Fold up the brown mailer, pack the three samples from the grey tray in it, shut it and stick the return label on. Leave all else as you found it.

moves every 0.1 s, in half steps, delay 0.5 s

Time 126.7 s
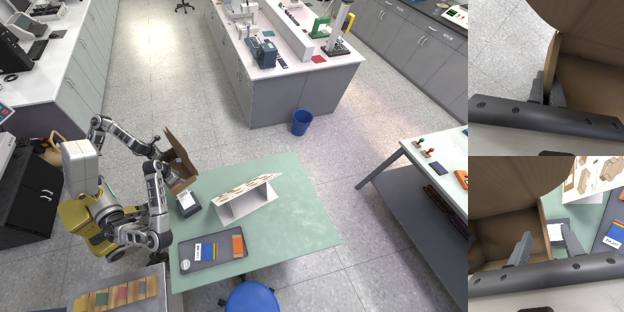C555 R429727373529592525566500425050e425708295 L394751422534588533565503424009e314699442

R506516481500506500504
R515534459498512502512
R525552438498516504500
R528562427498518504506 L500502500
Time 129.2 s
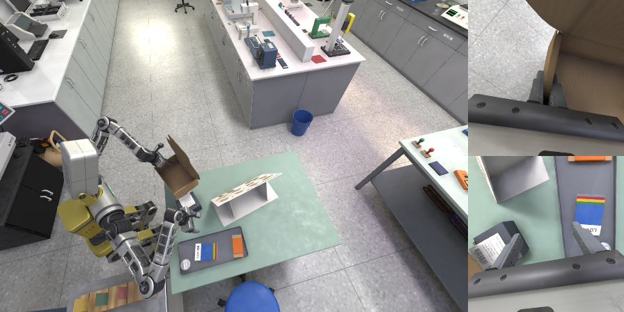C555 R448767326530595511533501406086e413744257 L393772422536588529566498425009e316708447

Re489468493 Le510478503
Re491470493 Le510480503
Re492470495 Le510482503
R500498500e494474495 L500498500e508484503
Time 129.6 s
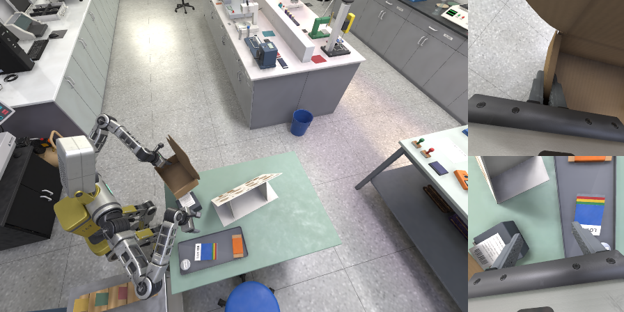C555 R448767326530595511533501406086e411739255 L393772422536588529566498425009e318702447

Re496478496 Le506488501
hold
Re498492498 Le502496500
hold
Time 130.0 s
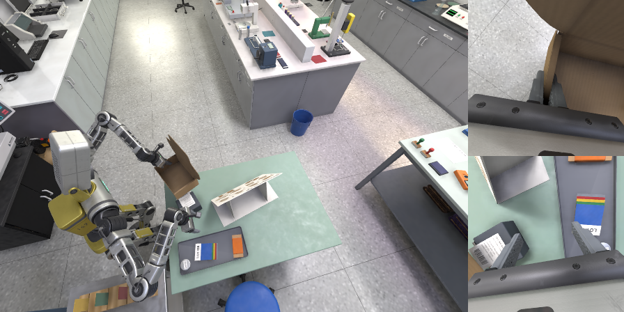C555 R448768326530595511533501406086e409734254 L393772422536588529566498425009e319699448

hold
hold
hold
R508510475500506502504
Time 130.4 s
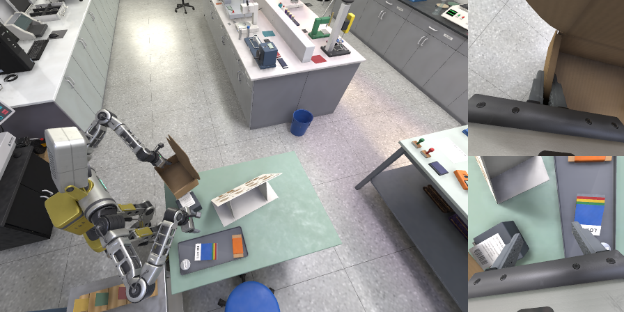C555 R448767326530595511533501406086e408729253 L393772422536588529566498425009e321696448

R516522449498512502511
R522534424498518502500
R525538414498522502507e447532470
R525542412498524504500e447530472
R523546418498522504500e454522478
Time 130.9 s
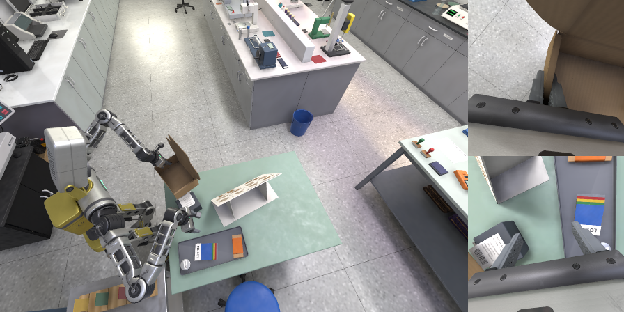C555 R448767326530595511533501406086e408729253 L393771422536588529566498425009e321696448

R519554434498516502500e465514485
R512560453498512500500e475508490
R508558473e486506495
R503550490500502500503
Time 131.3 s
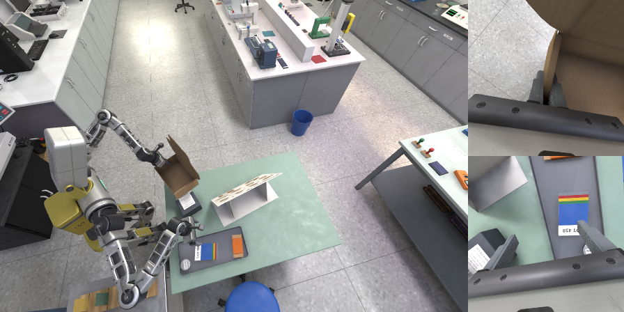C555 R452774312529595507521501402104e399734248 L393771422536588529566498425009e321696448

R500528498
hold
R500500500
hold
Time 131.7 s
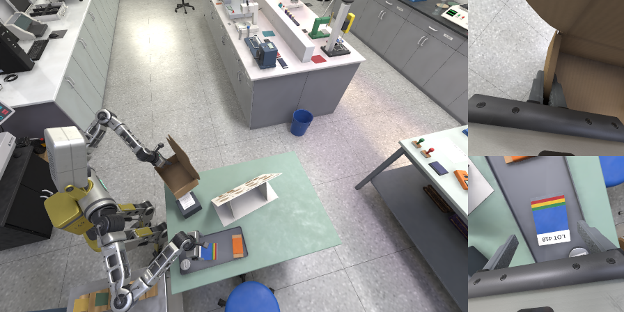C555 R456785298528596502509500400104e392738244 L393771422536588529566498425009e321696448

hold
hold
R504522500
R510546501
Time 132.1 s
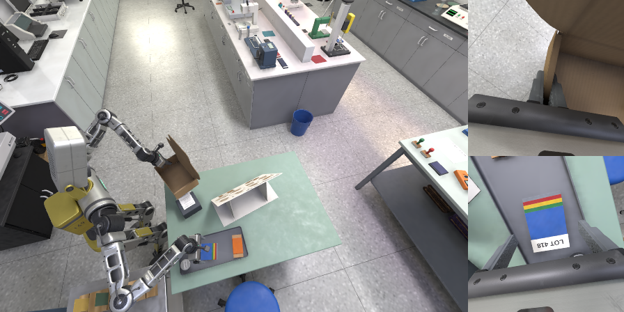C555 R457792296528596502508500400107e391738244 L393771422536588529566498425009e321696448

R510552501
R506542499
R502534500
R500530500e510488503
R500518500e508486501
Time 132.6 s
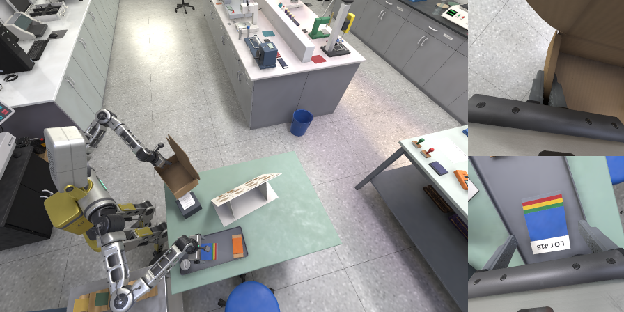C555 R457795296527596502508500400107e391738244 L393771422536588529566498425009e321696448

Re502494500
R500500500
R498500500500500500493
hold
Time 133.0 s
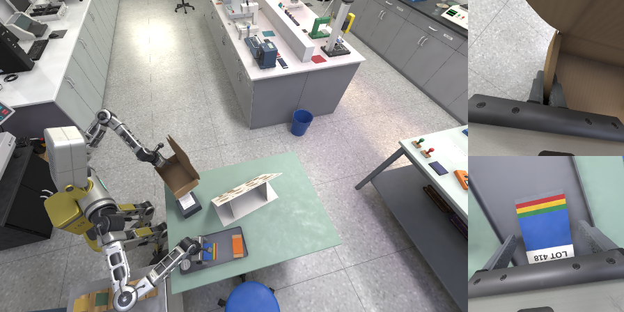C555 R459805296527596502508500400107e394735245 L393771422536588529566498425009e321696448

R500500500500500500493
hold
R500500500500500500493
hold
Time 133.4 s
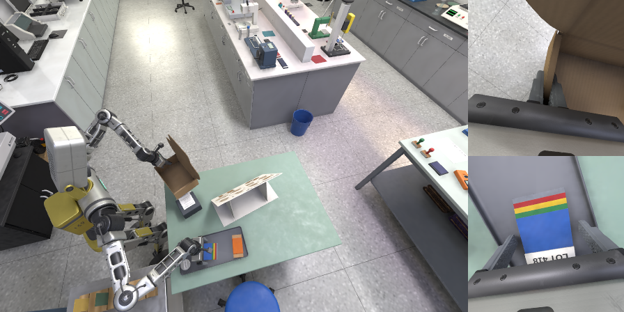C555 R459806296528596502508500400105e395734245 L393771422536588529566498425009e321696448

R500500500500500500493
hold
R500500500500500500493
R500500500500500500504
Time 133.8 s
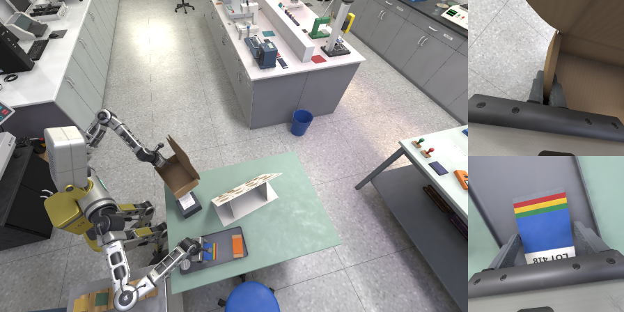C555 R458806296528596502508500400086e395734245 L393771422536588529566498425009e321696448

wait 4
R498472504
R495444512500498500500
R485430535500494500500
R475428560500488500500e517498509
R467434581500484500500e534492517
R464442591500482500500e546486524
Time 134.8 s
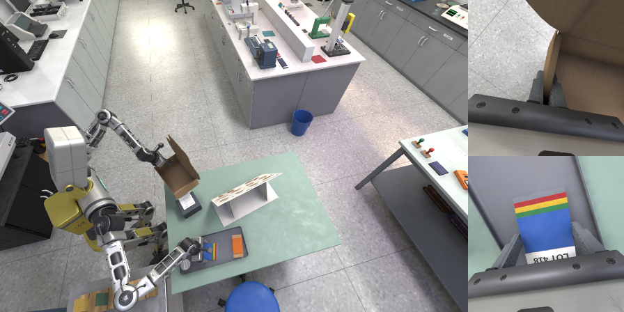C555 R458806296528596502508500400085e395734245 L393771422536588529566498425009e321696448

R460444594500482502500e555482532
R462442592500482502500
R461440590500482500500
R461436590500484500500
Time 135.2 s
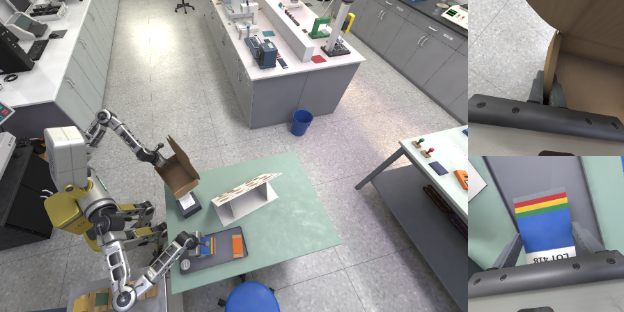C555 R455792304528596504512500401085e395734245 L393771422536588529566498425009e321696448

R461432588500484500500
R463432585500484500500
R463430583502486500500
R461430584502486502500
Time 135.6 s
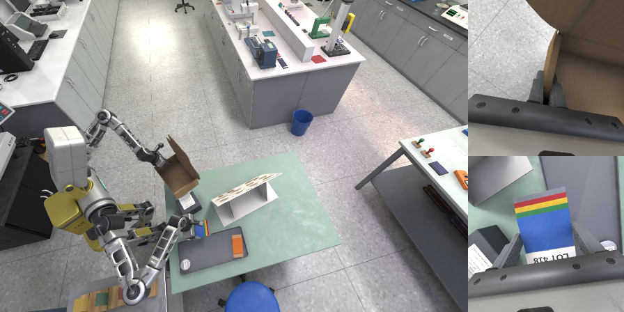C555 R447780323527596507525500403085e406730252 L393771422536588529566498425009e321696448

R459436586500484502500
R455446590500484500500e531434588
R448462595500482500500e524436592
R442476595502480500500e516448599
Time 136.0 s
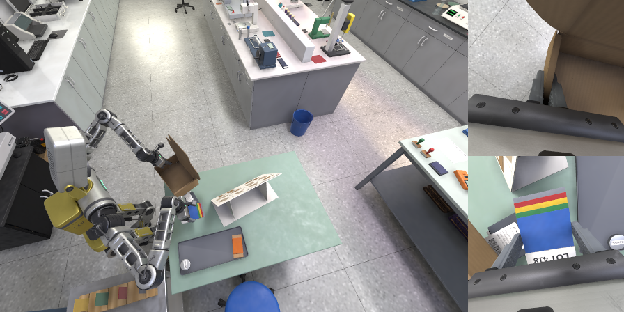C555 R439766342526596510537499407085e420720265 L393771422536588529566498425009e321696448

R440492597502480500500e511458601
R440504595500480500500e507468604
R445522589500480500500e502482598
R458538578502484502500e501498584
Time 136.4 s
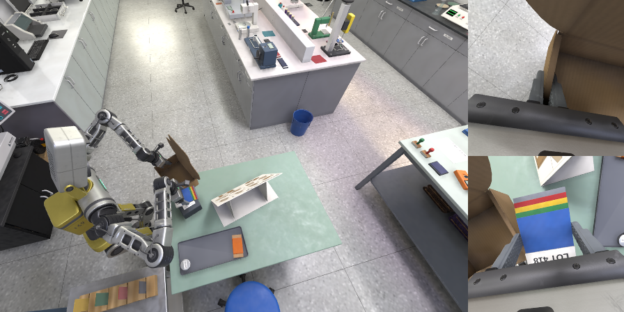C555 R430752360524596513547500412085e428707282 L393771422536588529566498425009e321696448

R486558553502490502500e505516554
R508570529
R515574513
R508570505
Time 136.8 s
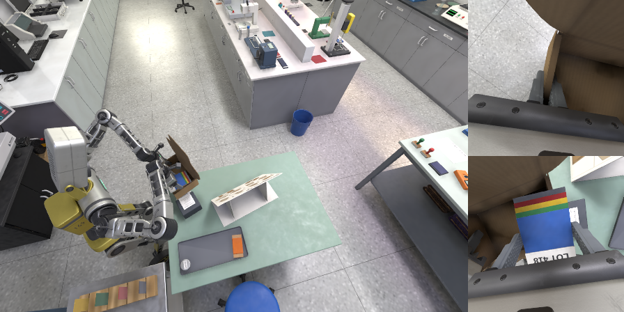C555 R417750381523596516559499419085e430697305 L393771422536588529566498425009e321696448

R504560502
R502548500
R502534498
R500522500
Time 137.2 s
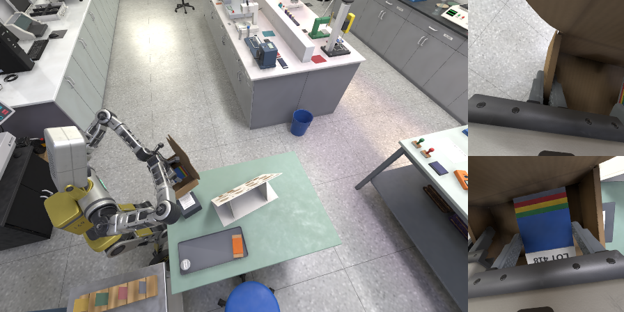C555 R412761393520596518566500424085e431699318 L393771422536588529566498425009e321696448

R500512500
hold
hold
hold
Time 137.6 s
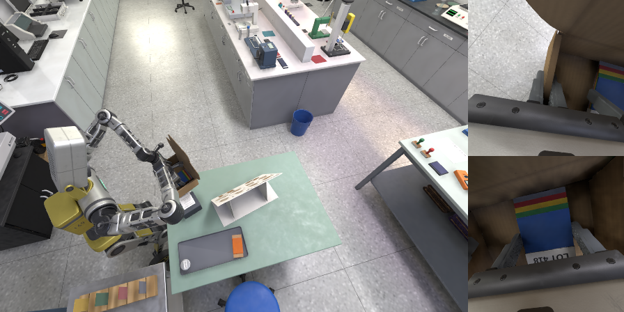C555 R413774394521596518565500424085e433705320 L393771422536588529566498425009e321696448

R500500498500500500516
hold
hold
hold
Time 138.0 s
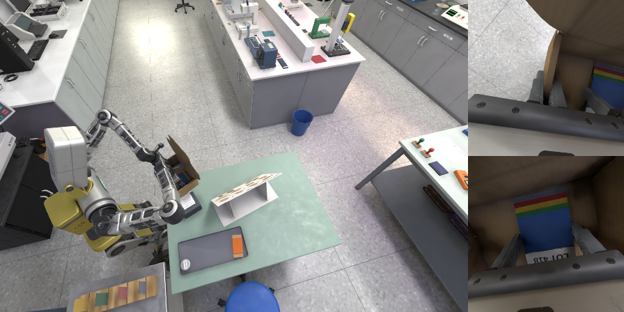C555 R413777394521596518565500424085e433707321 L393771422536588530566498425009e321696448

R500484500
R498458498
R496426496e491460487
R492402495
R500398480500506500500
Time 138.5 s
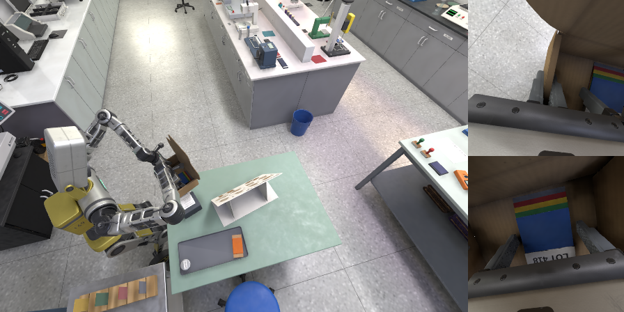C555 R413777394521596518565500424101e433707321 L393771422536588530566498425009e321696448

R514410457500516500500
R528442431500528500496
R543482410498540500500
R552510399498546500497e496520408
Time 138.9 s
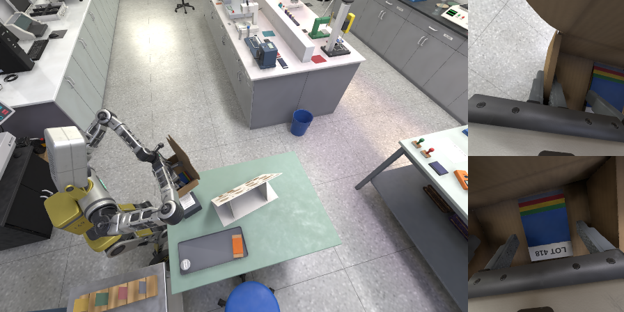C555 R413768393521596518565500424101e432703319 L393771422536588530566498425009e321696448

R553520395500546500500e492530404
R553520395500548500497e488540405
R553522395498548500500e482544409
R554524397498550500497
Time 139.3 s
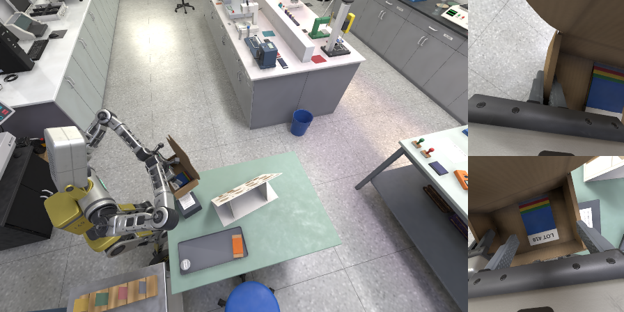C555 R416750385523596516557501418098e431696309 L393771422536588529566498425009e321696448

R554526397498552500500
R554530397498552500497
R554534399498554498500
R556536403498556498497
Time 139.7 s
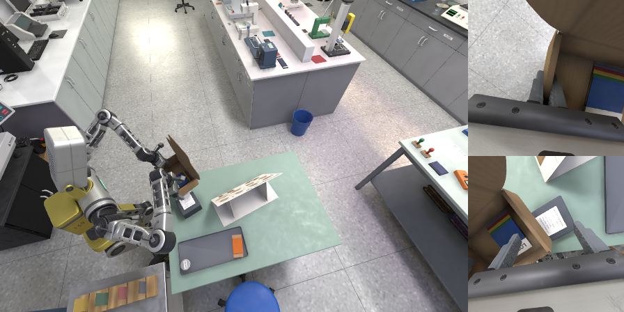C555 R427753363526596508526501403092e429703288 L393771422536588529566498425009e321696448

R557536409500556498500
R559538415500556500496
R566538424498556500500
R577538435498556500497
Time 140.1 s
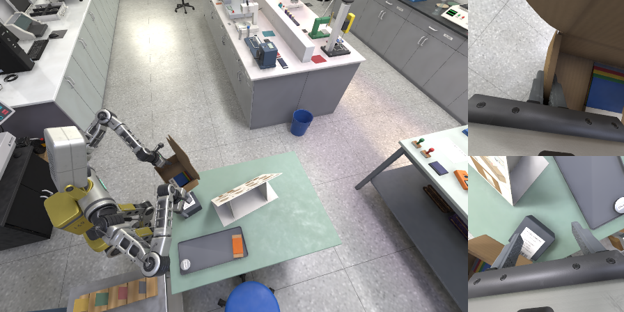C555 R438758341527596497489500401086e423714271 L393771422536588529566498425009e321696448

R588538446498554498500
R597538458498552498500
R602538471500550498500
R605536483500548498495e546466568
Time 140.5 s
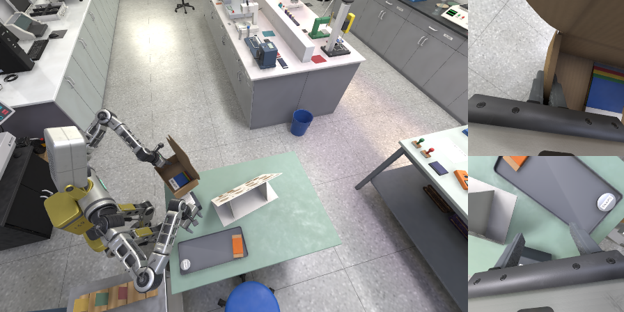C555 R452767319523596486445500416079e415723260 L393771422536588530566498425009e321696448

R607536489500546498500e553464586
R602528491500542498500e550482592
R584530493500536498500e542500589
R574530494500530498500e536520589
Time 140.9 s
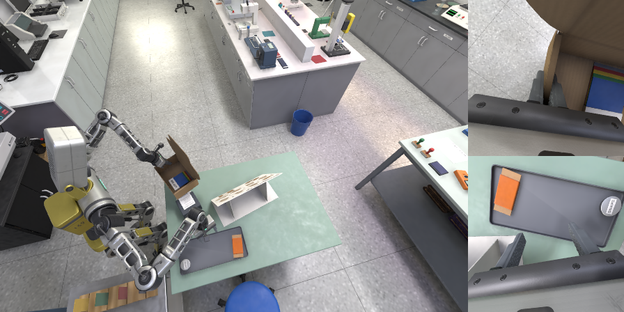C555 R468774309516596478420499441076e418722263 L393771422536588530566498425009e321696448

R556536497500522498500
R534548501500512498497
R516538503
R506518501500502498500
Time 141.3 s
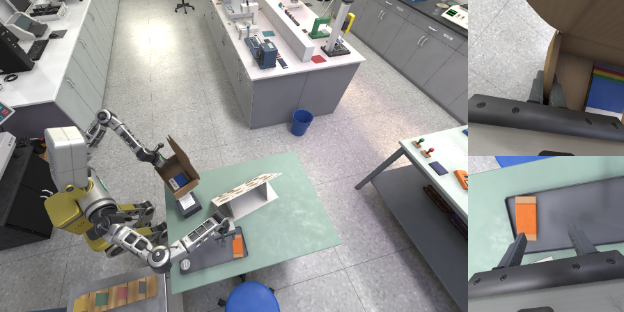C555 R490782306507596473404499471071e428716279 L393771422536588530566498425009e321696448

hold
hold
hold
hold
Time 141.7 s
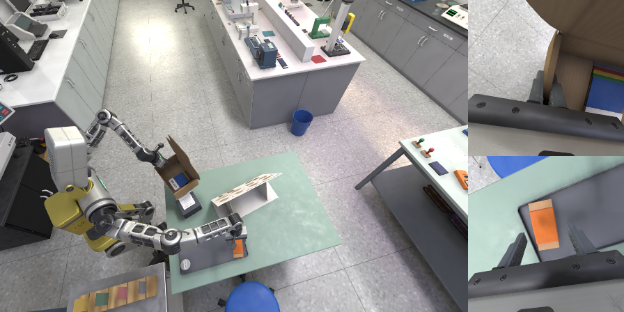C555 R502790305502596472401499489068e434722295 L393771422536588530566498425009e321696448

R500522500
R500544498500502500500
R500552498
R500544498
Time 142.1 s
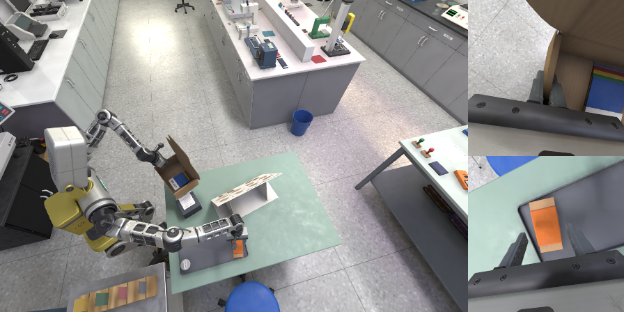C555 R502792305503596472401500490068e434723297 L393771422536588530566498425009e321696448

R500536498
R500530500
R500518502
R500506500
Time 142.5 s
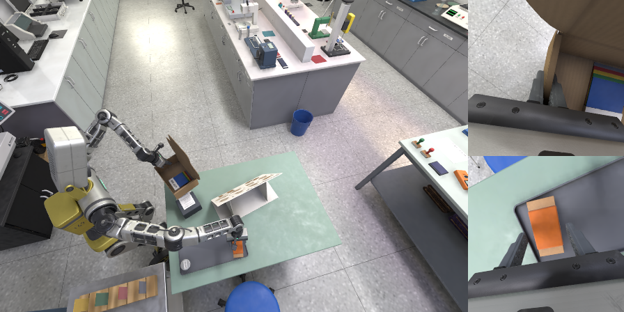C555 R502798304503596472400500490068e434725298 L393771422536588530566498425009e321696448

hold
R500500500500500500493
hold
R500500500500500500493
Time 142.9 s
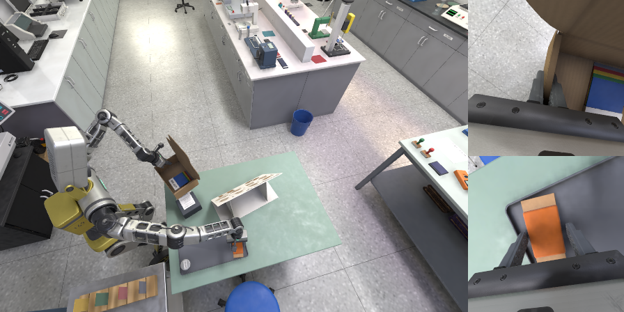C555 R502806304503596472400500490068e435730301 L393771422536588530566498425009e321696448

hold
R500500500500500500493
hold
hold
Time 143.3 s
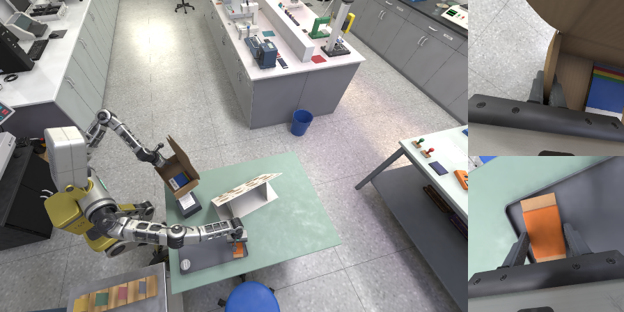C555 R502806304503596472400500490061e435731302 L393771422536588530566498425009e321696448

R500500500500500500504
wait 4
R496472500
R490446501500496500500
R472434500500486500500
R454438504500478500500
R440442507500472500500
R426444508500464502500
